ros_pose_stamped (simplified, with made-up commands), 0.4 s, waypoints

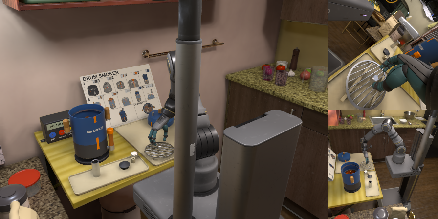R 390 -70 67, 0 0 -100, 0 100 0, 41, tips 13 12 105, 20 66 106, 6 66 105. Base. Camera -489 519 718, 74 -52 -43, -57 -82 0
pose: {position: {x: 0.3903, y: -0.0698, z: 0.0669}, orientation: {x: -0.002, y: -1.000, z: -0.001, w: 0.002}}
gripper: {position: 0.0414}
thumb: {thumb_x: 0.0129, thumb_y: 0.0123, thumb_z: 0.1047}
index: {index_x: 0.0203, index_y: 0.0661, index_z: 0.1057}
middle: {middle_x: 0.0057, middle_y: 0.0664, middle_z: 0.1051}
base: {forward: 0.0000, left: 0.0000, turn_left: 0.000}

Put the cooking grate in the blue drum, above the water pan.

pose: {position: {x: 0.3909, y: -0.0718, z: 0.0409}, orientation: {x: -0.002, y: -1.000, z: 0.000, w: 0.002}}
gripper: {position: 0.0283}
thumb: {thumb_x: 0.0129, thumb_y: 0.0185, thumb_z: 0.1047}
index: {index_x: 0.0203, index_y: 0.0578, index_z: 0.1058}
middle: {middle_x: 0.0056, middle_y: 0.0602, middle_z: 0.1051}
base: {forward: 0.0000, left: -0.0001, turn_left: 0.000}
